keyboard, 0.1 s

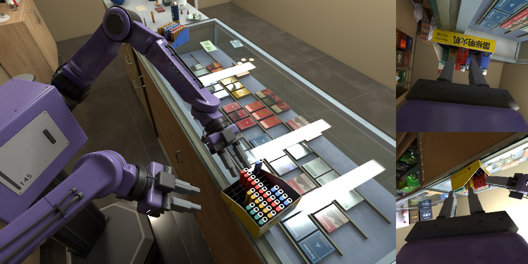R -37 476 230, 74 67 5, -5 -3 100, 30. L 93 543 351, 45 49 -74, 85 0 52, 35. Camera 610, -4 74 68, 100 5 0

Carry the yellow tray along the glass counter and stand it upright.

R> d10 f9 s3 i1 q3 l3 L> d11 r11 s3 i1
